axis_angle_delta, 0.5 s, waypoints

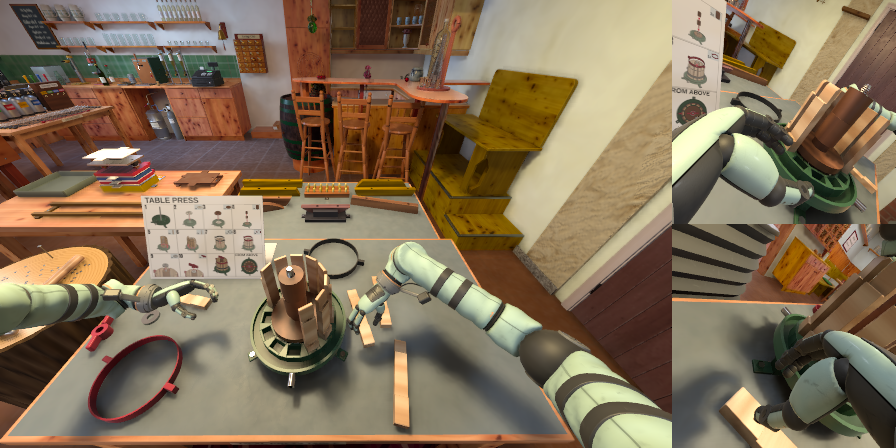R 415 -77 72, -19 7 -98, -37 92 13, 43, tips 13 11 104, 20 67 105, 6 67 106. L 427 321 142, -48 -85 -22, -87 49 1, 42, tips 13 -12 104, 20 -66 105, 5 -67 106. Base. Head 0 32. Camera 124 1 631, 79 0 -62, 0 -100 0

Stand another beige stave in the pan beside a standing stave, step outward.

right position: 2.4 -0.1 -2.6; rotation: -0.58 0.74 -0.34 23.4; gripper: 4.3; thumb: 0.0 0.0 0.0; index: 0.0 0.0 0.0; middle: 0.0 0.1 0.0
left position: 0.0 0.0 0.0; gripper: 4.3; thumb: 0.0 0.0 0.0; index: 0.0 0.0 0.0; middle: 0.0 0.0 0.0
base: 0.0 0.0 0.0
head: -0.2 0.0
